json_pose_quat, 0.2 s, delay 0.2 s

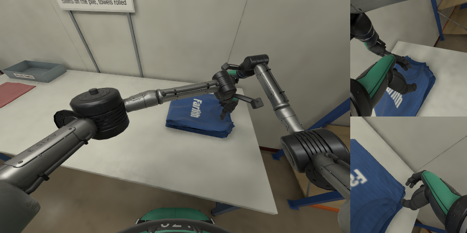R 684 -281 944, 1 0 -100, 100 4 1, 44, tips 15 17 125, 23 76 125, 6 76 125, -10 40 66, -21 39 59. L 501 -228 943, 1 -1 -100, -73 68 -1, 50, tips 15 -14 125, 24 -80 125, 6 -79 125, -10 -40 66, -21 -39 60. Base. Head 0 43. Camera 117 -1 1343, 67 0 -74, 0 -100 0
{"right": {"position": [0.684, -0.281, 0.944], "rotation": [0.003, 0.693, 0.721, 0.003], "gripper": 0.044, "thumb": [0.015, 0.017, 0.125], "index": [0.023, 0.076, 0.125], "middle": [0.006, 0.076, 0.125], "ring": [-0.010, 0.040, 0.066], "little": [-0.021, 0.039, 0.059]}, "left": {"position": [0.501, -0.228, 0.943], "rotation": [0.003, -0.398, 0.917, -0.006], "gripper": 0.050, "thumb": [0.015, -0.014, 0.125], "index": [0.024, -0.080, 0.125], "middle": [0.006, -0.079, 0.125], "ring": [-0.010, -0.040, 0.066], "little": [-0.021, -0.039, 0.060]}, "base": [0.000, 0.000, 0.000], "head": [0.001, 0.752]}

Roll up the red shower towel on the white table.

{"right": {"position": [0.666, -0.292, 0.967], "rotation": [0.001, 0.693, 0.721, 0.002], "index": [0.023, 0.077, 0.126], "ring": [-0.010, 0.040, 0.065]}, "left": {"position": [0.504, -0.150, 0.967], "rotation": [0.000, -0.446, 0.895, -0.003], "thumb": [0.016, -0.014, 0.125], "index": [0.024, -0.079, 0.125], "ring": [-0.010, -0.040, 0.065]}, "head": [-0.001, 0.751]}
